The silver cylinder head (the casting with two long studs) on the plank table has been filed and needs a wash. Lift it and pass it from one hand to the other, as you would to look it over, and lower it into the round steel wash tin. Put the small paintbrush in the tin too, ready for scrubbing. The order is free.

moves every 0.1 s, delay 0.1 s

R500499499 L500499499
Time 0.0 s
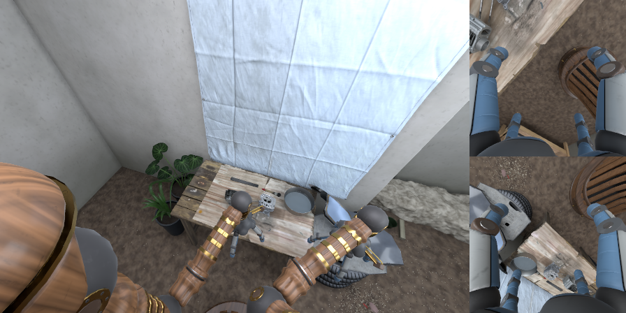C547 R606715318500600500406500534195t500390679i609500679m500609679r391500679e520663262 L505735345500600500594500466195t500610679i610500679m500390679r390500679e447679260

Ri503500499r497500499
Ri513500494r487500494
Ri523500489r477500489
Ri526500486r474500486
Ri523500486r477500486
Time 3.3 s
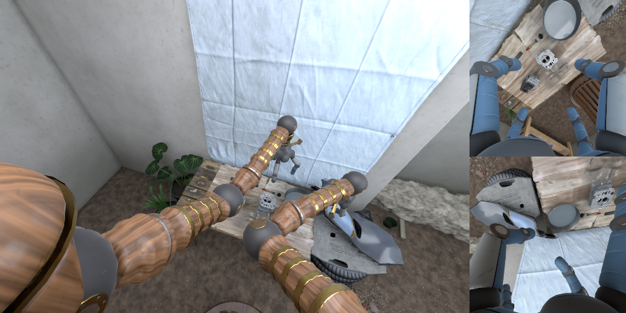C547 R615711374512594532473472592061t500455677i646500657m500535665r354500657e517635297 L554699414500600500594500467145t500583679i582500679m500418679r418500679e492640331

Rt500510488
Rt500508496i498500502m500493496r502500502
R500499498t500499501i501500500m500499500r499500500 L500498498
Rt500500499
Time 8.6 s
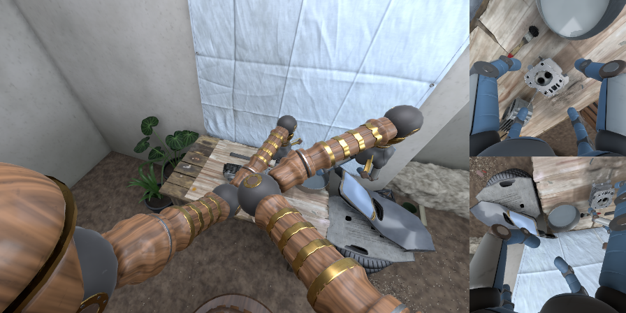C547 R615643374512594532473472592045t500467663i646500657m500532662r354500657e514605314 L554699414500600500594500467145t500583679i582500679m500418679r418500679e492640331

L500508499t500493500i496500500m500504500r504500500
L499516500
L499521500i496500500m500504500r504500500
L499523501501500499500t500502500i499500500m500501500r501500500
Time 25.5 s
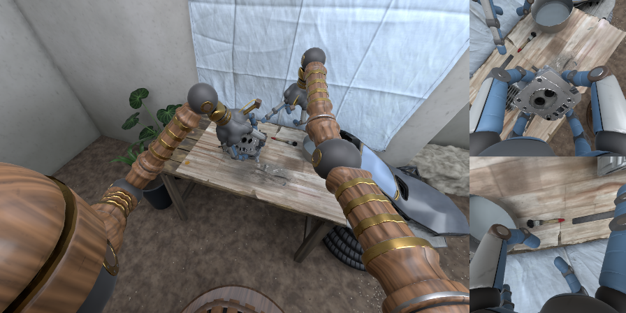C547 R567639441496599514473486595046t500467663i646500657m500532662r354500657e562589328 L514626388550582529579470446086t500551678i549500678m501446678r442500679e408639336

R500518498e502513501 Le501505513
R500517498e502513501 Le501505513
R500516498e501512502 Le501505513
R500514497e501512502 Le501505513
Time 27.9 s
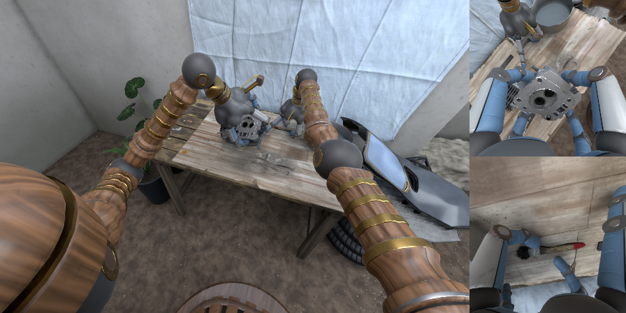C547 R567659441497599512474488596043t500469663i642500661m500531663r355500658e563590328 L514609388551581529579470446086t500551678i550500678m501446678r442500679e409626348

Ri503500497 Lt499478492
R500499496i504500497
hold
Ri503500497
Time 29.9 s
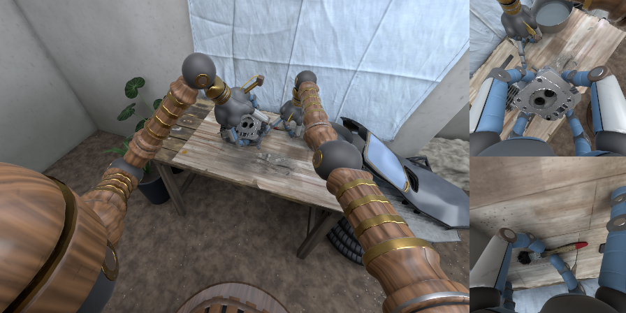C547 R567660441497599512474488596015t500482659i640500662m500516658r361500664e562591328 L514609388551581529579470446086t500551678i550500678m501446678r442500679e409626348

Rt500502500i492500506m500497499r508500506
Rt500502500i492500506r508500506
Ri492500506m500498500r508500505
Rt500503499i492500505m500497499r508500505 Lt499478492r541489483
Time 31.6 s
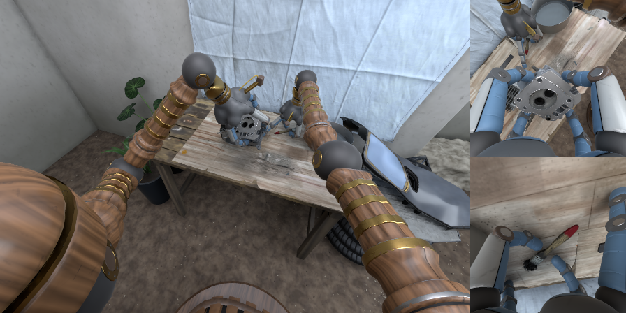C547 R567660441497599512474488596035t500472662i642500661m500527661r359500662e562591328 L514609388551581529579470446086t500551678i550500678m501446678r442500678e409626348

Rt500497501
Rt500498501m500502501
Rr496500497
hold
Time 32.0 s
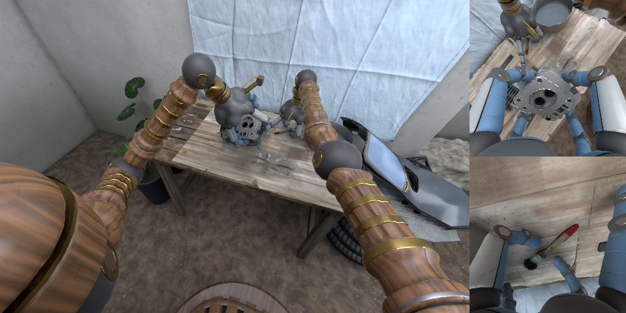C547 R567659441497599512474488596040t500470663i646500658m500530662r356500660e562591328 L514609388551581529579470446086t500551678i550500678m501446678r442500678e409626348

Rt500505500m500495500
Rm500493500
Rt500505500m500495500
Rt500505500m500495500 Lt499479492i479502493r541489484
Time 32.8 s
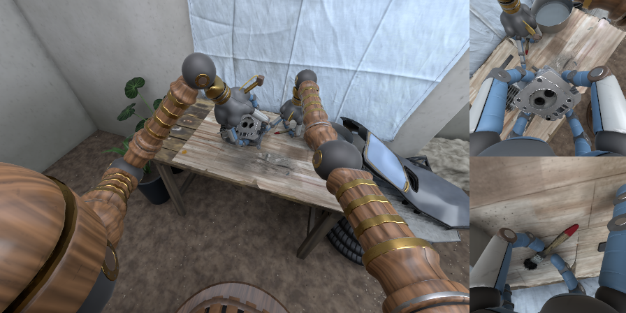C547 R567659441497599512474488596026t500477663i646500658m500522663r354500658e562591328 L514609388551581529579470446086t500551678i550500678m501446678r442500678e409626348

Rt500504498i499500501m500495497r502500501
Rt500506496i496500503m500491494r505500504
R500499496t500500501i504500496m500501501r499500499
R501501496i503500497
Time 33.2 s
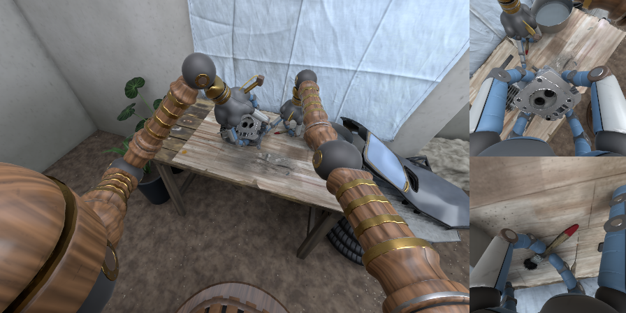C547 R567659441497599512474488596012t500483660i642500661m500514658r361500664e562591328 L514609388551581529579470446086t500551678i550500678m501446678r442500678e409626348

R502501496r491500492
R502500496r495500496
hold
Rr499500499
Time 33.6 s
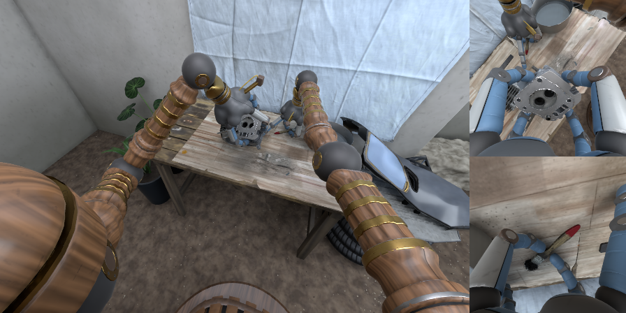C547 R567660441497599512474488596019t500481662i646500658m500520663r354500658e563592328 L514609388551581529579470446086t500551678i550500678m501446678r442500678e409626348

R501500497t500498502
hold
hold
Rt500503501m500495500
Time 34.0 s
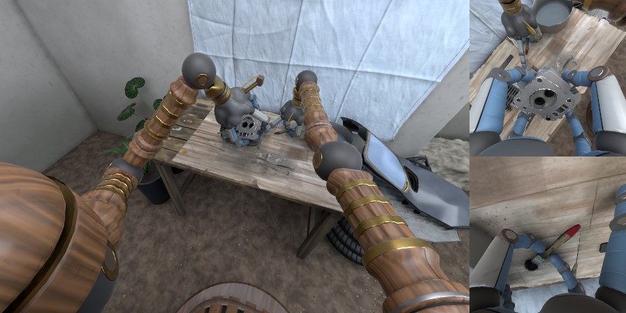C547 R567660441497599512474488596019t500481662i646500658m500520663r354500657e563591328 L514609388551581529579470446086t500551678i550500678m501446678r442500678e409626348

hold
Rt500504501
R500500497t500504501m500495500
Rt500504501m500495500
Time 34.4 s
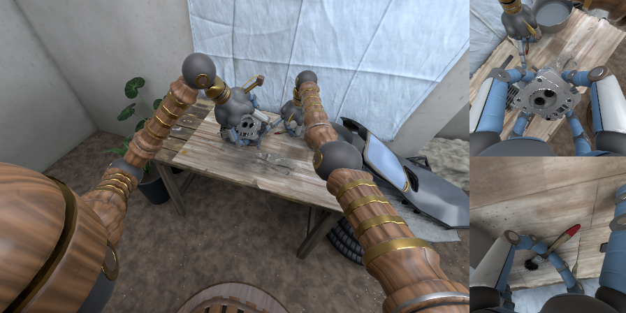C547 R568660441497599512474488596011t500485662i646500658m500516663r354500657e563591328 L514609388551581529579470446086t500551678i550500678m501446678r442500678e409626348

Rt500500499i499500501m500497498r502500502
Ri494500505r505500504
Ri492500506m500497496r506500505
Ri492500506m500498498r505500505
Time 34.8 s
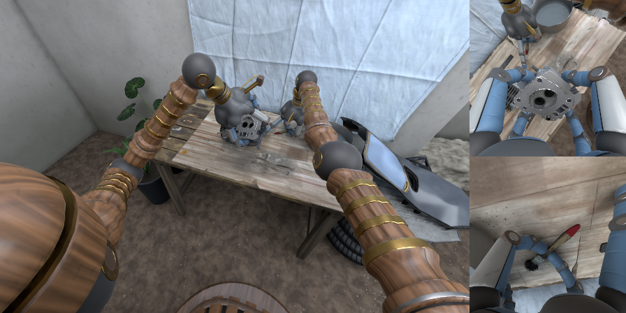C547 R568660441497599512474488596010t500485662i643500660m500515663r357500660e563591328 L514609388551581529579470446086t500551678i550500678m501446678r442500678e409626348

Ri493500505r507500505
hold
R500497497i495500504r502500502
R500493497
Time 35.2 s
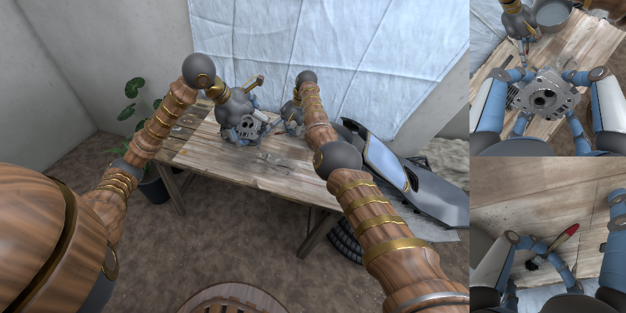C547 R568660441497599512474488596010t500485662i637500664m500514662r365500667e563591328 L514609388551581529579470446086t500551678i550500678m501446678r442500678e409626348

R500489497i495500504
R500483497
R500475496r498500498
R500466497
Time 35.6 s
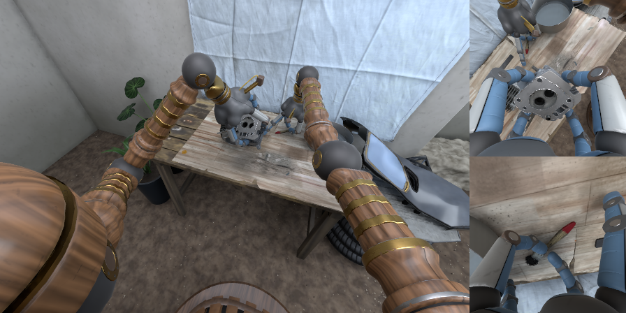C547 R567655441497599512474488596008t500485661i632500668m500513661r364500666e562591328 L514609388551581529579470446086t500551678i550500678m501446678r442500678e409626348

R500459497
R500451497t500503502i514500489m500497502r488500490
R506450495502502500500
R515452492504505501500t500504501m500496501
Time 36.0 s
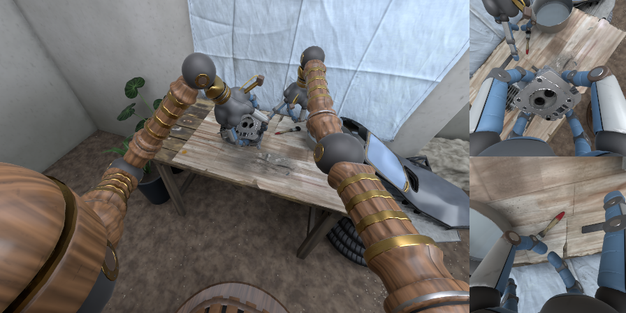C547 R568636441497599513475487596006t500486662i637500665m500512662r363500665e562586329 L514609388551581529579470446086t500551678i550500678m501446678r442500678e409626348

R525464490506509501500t500505500m500495500
R532477489508511500500t500505500m500495500
R523492491505507500500t500505500
Rt500502498i498500502m500496497r500499500
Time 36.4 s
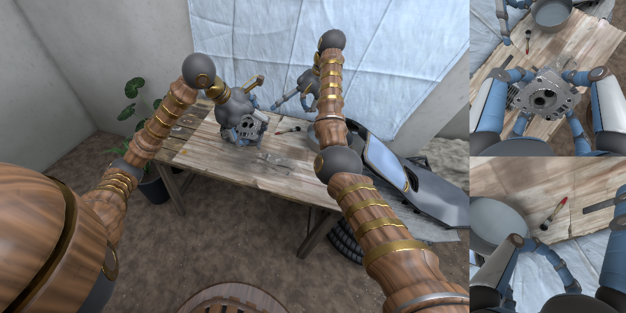C547 R579622438499597523487477596000t500492664i645500658m500508664r355500659e564596327 L514609388551581529579470446086t500551678i550500678m501446678r442500678e409626348

Rt500503497i494500505m500495496r503500502
R500499498i492500506r504500503
Rt500503498i493500506m500495497r504500503 Lt499479493m488538484
Ri494500505r501500501
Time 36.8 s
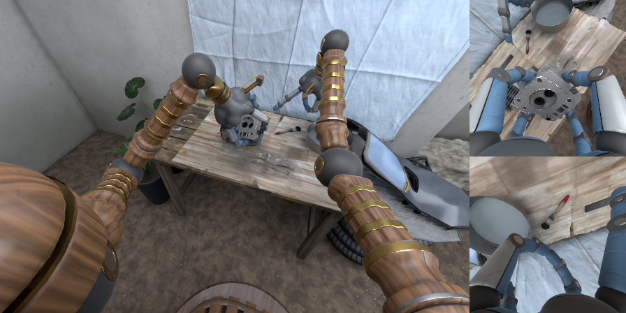C547 R579622437499597523488477597000t500492663i639500663m500507663r362500664e565596327 L514609388551581529579470446086t500551678i550500678m501446678r442500678e409626348

R498505499500499500500t500500499i497500502m500498498r497500497
R494512501499497500500t500494500i503500497m500506499r493500494
R490522502497495500500t500488500i509500492m500513499r491500492
R487529503496494500500t500488500i510500492m500514500
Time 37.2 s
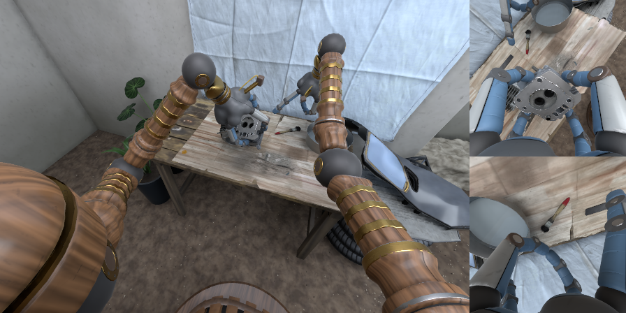C547 R576628438498598520483480596005t500486663i639500663m500511662r362500665e564596327 L514609388551581529579470446086t500551678i550499678m501446678r442499678e409626348

R484536504496493500500
R483539505496493500500t500497500m500505501
R485536503497494500500r497500497
R490530501498495500500r497500497
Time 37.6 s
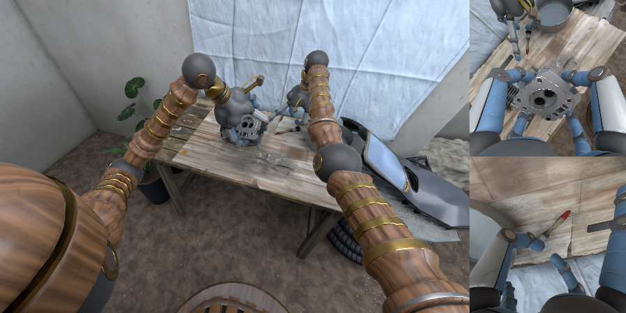C547 R569645441497599513474486595023t500479663i646500658m500521663r359500662e563592328 L514609388551581529579470446086t500551678i550499678m501446678r442499678e409626348

R495526500
R499523499r494500495
R500519498
R500514497
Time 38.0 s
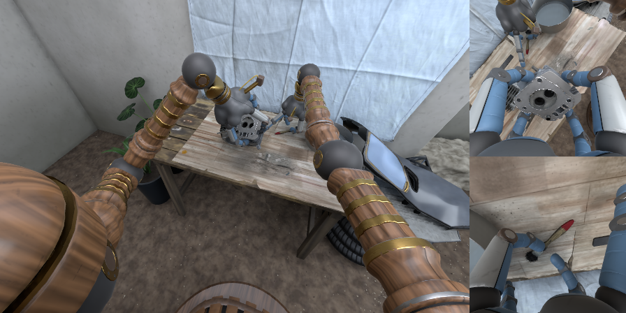C547 R568656441497599512471487595023t500479663i646500658m500521663r357500661e563591328 L514609388551581529579470446086t500551678i550499678m501446678r442499678e409626348

R500510497r497500497
R501508497
R501504497r499500499
Rr497500497
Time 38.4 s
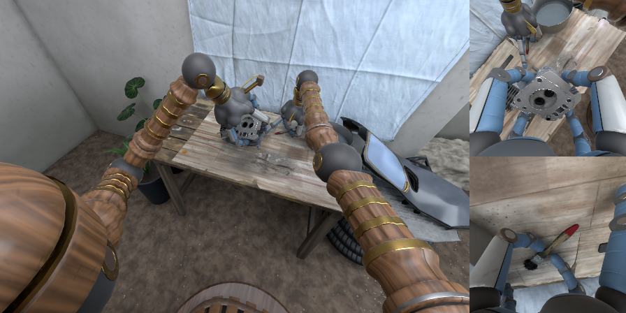C547 R568660441497599512472487595023t500479662i646500658m500521663r357500660e563593328 L514609388551581529579470446086t500551678i550499678m501446678r442499678e409626348

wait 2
Rt500503501m500496500r498500498
Rt500504501m500495500
Rt500504501m500495500
Rt500504501m500495500r497500497
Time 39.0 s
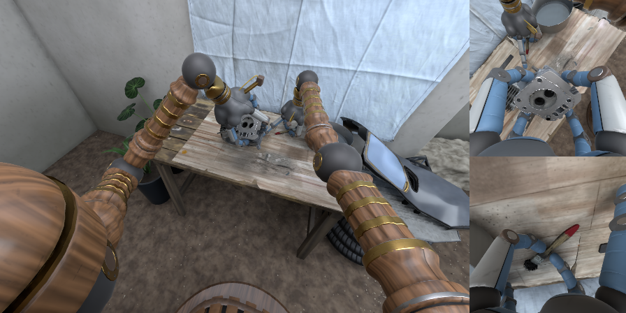C547 R568660441497599512472487595014t500483662i646500658m500517663r357500661e563592328 L514609388551581529579470446086t500551678i550499678m501446678r442499678e409626348

Rt500505501m500495500
Rm500495500
Rt500500499m500498499
Rt500501498i496500503m500496496r498500498
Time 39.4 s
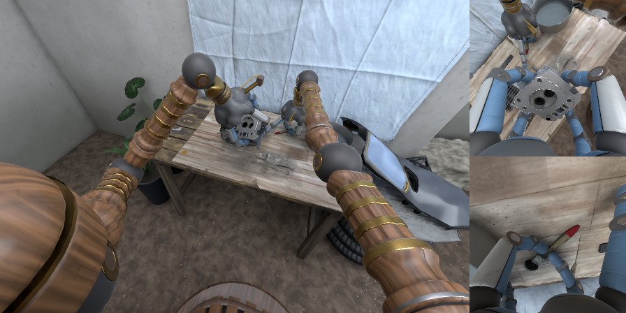C547 R568660441497599512472487595009t500486664i646500658m500515664r358500661e563593328 L514609388551581529579470446086t500551678i550499678m501446678r442499678e409626348

Ri493500506r501500500
Ri492500506m500497497r502500501
Ri493500505m500497498r501500501
Ri493500505r499500499
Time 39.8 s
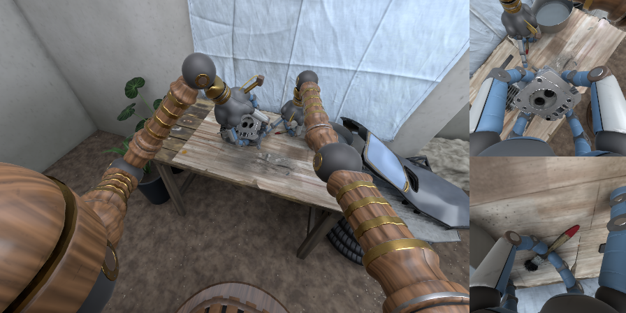C547 R568660441497599512472487595009t500486663i638500664m500515663r364500666e563593328 L514609388551581529579470446086t500551678i550499678m501446678r442499678e409626348

hold
R500499496500499500500
R498500493500496500500i495500504r502500501
R495500488500493500500r504500503
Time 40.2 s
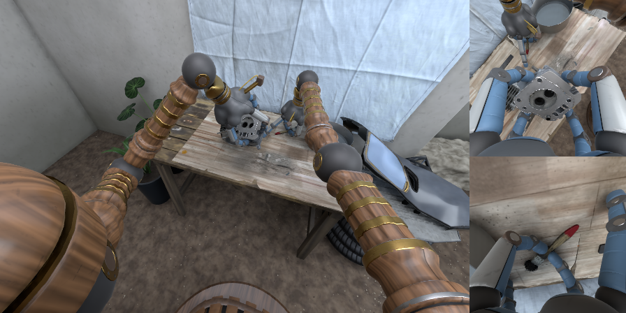C547 R567660441496599512470487595009t500486663i635500666m500514663r362500664e563593328 L514609388551581529579470446086t500551678i550499678m501446678r442499678e409626348

R492500484500491500500
R491500482500489499500r505500503
R491500482500489499500
R491501483500490500500m500498499r503500502
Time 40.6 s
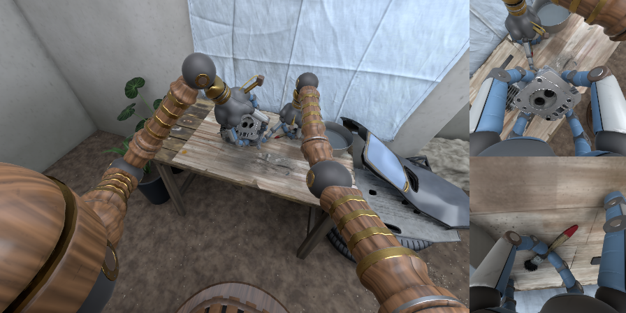C547 R564660435494599512457487589008t500486663i634501667m500514663r366500667e561605324 L514609388551581529579470446086t500551678i550499678m501446678r442499678e409626348

R493501486500491500500r502500501
R495501490500494499500
R497501494500497499500t500502499r503500502
hold
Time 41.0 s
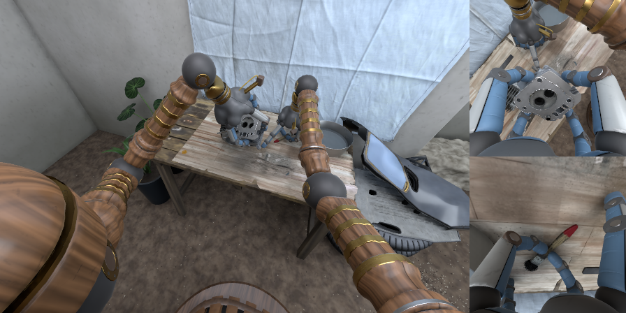C547 R561660430493599511448487585008t500486662i634501667m500514663r367500667e560613321 L514609388551581529579470446086t500551678i550499678m501446678r442499678e409626348

Lt499480493i479501493r541488484
hold
Rt500501499i499499501m500498499r501500501
Rt500501500i499500500m500499500r501500500
Rt500499500i499500500m500501500r501500500
Rt500498500i499500500m500502500r501500500
Rt500497500m500503500r500500501
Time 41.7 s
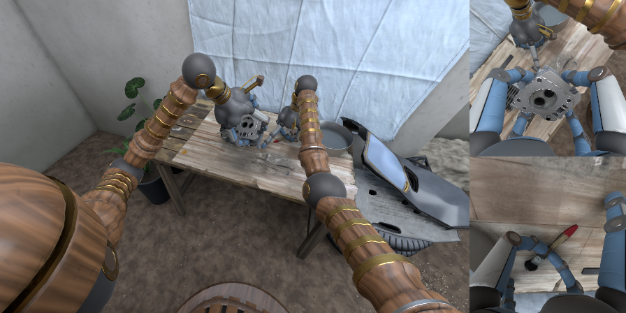C547 R561660430493599511448487584009t500486663i634501667m500514663r366500667e560614321 L514609388551581529579470446086t500551678i550499678m501445678r442499678e409626348

Rt500497500i498500502m500504500r501500501
Rt500493500i503499499m500507500r498500499
Rt500492500i508499495m500508500r494500496
Ri507498494m500506500r493500494
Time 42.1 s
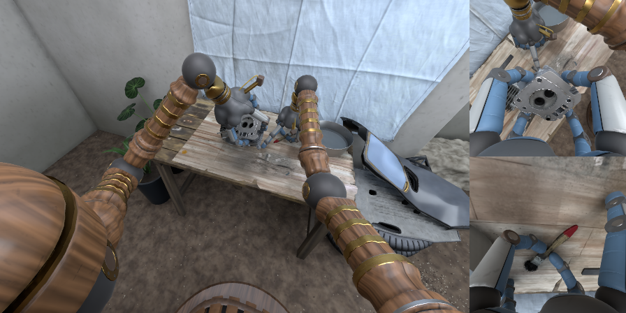C547 R561660430493599511448487584016t500482663i635501666m500518663r365500666e560614321 L514609388551581529579470446086t500551678i550499678m501445678r442499678e409626348

R500500499500500500500t500495501i508499493r490500492
Rt500496502i505499495r495500495
R501500499498500499500t500496502i505500496r495500496
R501500499496500497500i505500496r497500497
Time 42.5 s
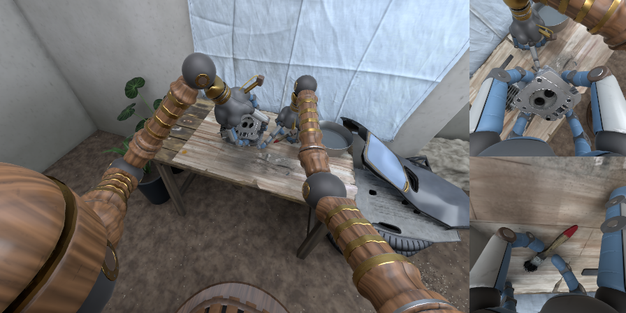C547 R561660430493599510448488584027t500477661i641500662m500524663r356500660e560612322 L514609388551581529579470446086t500551678i550499678m501445678r442499678e409626348

R501501500495500496500t500496503i503500497
R501501499495500497500i504500497
R502500499496500497500t500497503
R502500498497500498500t500497503
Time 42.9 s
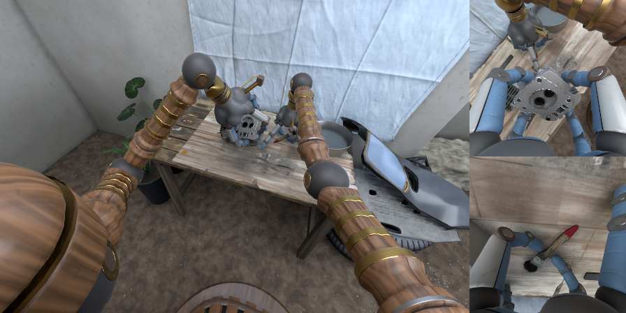C547 R562660430498600502447497585029t500476662i645500658m500524663r354500658e559602325 L514609388551581529579470446086t500551678i550499678m501445678r442499678e410626348

hold
hold
Rt500499502m500499500
Rt500504501m500496501
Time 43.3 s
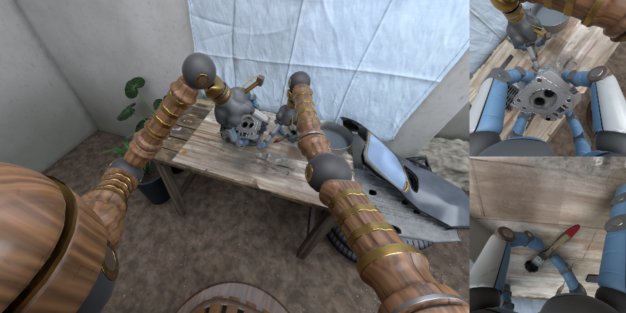C547 R562660430500600500447500585029t500475663i645500659m500524662r354500657e559600326 L514609388551581529579470446086t500551678i550499678m501445678r442499678e410626348

Rt500505500
Rt500505500m500495500
Rt500505500m500495500
Rt500505500m500495500
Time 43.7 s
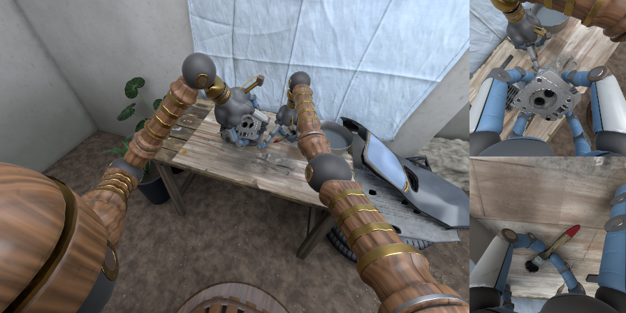C547 R562660430500600500447500585018t500481662i645500659m500519662r354500657e559600326 L514609388551581529579470446086t500551678i550499678m501445678r442499678e409626348

R500500498t500504500m500496500
Rt500504500m500496500
Rt500502501m500499501
Rt500501499i499500500m500498498r502500502
Ri497500503m500498498r507500506
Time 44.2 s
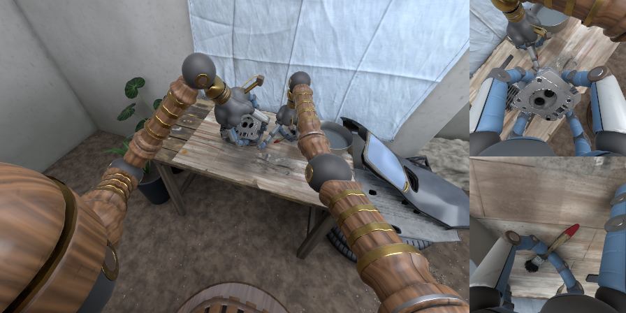C547 R562660430500600500447500585010t500485663i645500659m500515663r354500657e560600326 L514609388551581529579470446086t500551678i550499678m501445678r442499678e409626348

Rt500502499i496500503m500496498
Ri497500502m500497499r507500506
Ri497500502r506500505
Ri494500505r505500504
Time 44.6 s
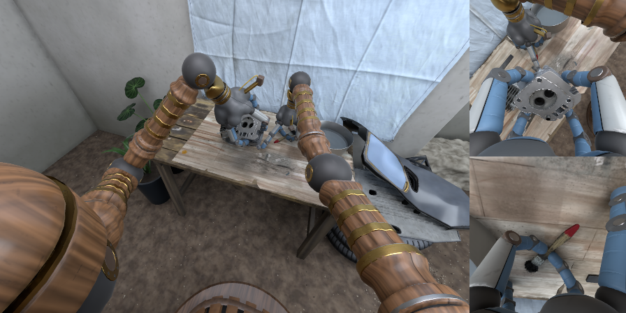C547 R562660430500600500447500585009t500486662i640500663m500515662r361500664e560600326 L514609388551581529579470446086t500551678i550499678m501445678r442499678e409626348

Ri493500505r503500502
R500498498
R500494498i497500502
R501490499i495500503r504500503
R501487499i496500503r505500503
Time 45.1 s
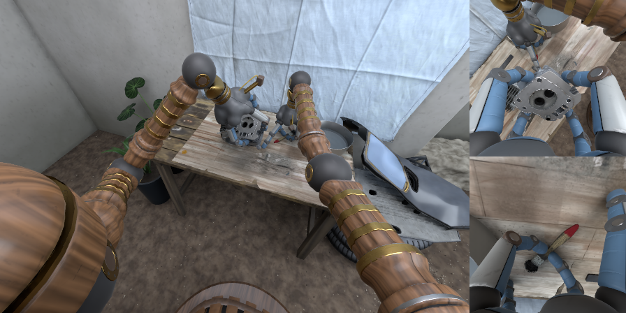C547 R562660430500600500447500585009t500486663i636500666m500515662r363500665e560600326 L514609388551581529579470446086t500551678i550499678m501445678r442499678e409626348

R503481499m500498499
R505473500
R508463502
R510455502
